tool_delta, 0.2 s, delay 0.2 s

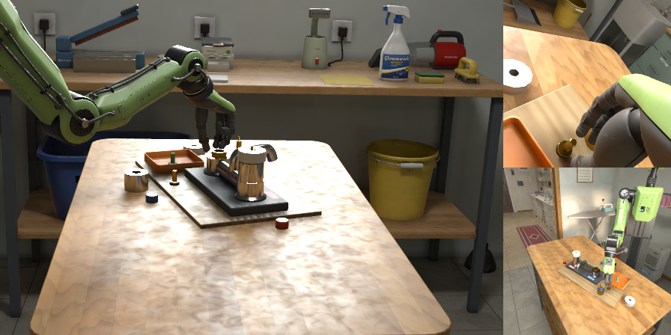R -69 487 1812, 0 100 0, 68 0 73, 21, tips 15 29 124, 23 65 126, 6 65 125, -10 40 66. Base. Camera 547, 1 28 96, 100 -4 0

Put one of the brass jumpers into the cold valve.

R508508500498482472501t500500500i500500500r500500500 B500500500
